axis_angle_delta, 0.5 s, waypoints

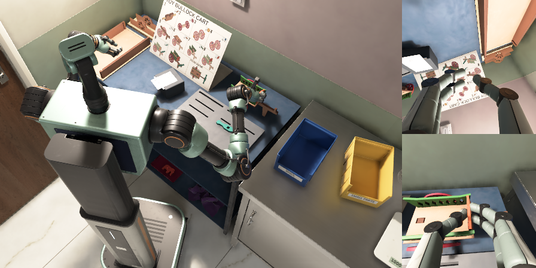R 567 -486 140, 65 -40 -65, -50 -87 4, 0, tips 0 -9 145, 12 8 146, -12 8 146. L 631 219 237, 66 -31 -68, 66 69 32, 13, tips 0 16 146, 12 -14 147, -12 -15 147. Base. Camera -515 -432 1367, 55 11 -83, 21 -98 0

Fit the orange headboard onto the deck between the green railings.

right position: 0.0 0.1 -0.5; gripper: 0.4; thumb: 0.0 -0.3 0.0; index: 0.0 0.2 0.0; middle: 0.0 0.2 0.0
left position: 0.0 0.0 0.0; gripper: 1.3; thumb: 0.0 0.0 0.0; index: 0.0 0.0 0.0; middle: 0.0 0.0 0.0
base: 0.0 0.0 0.0
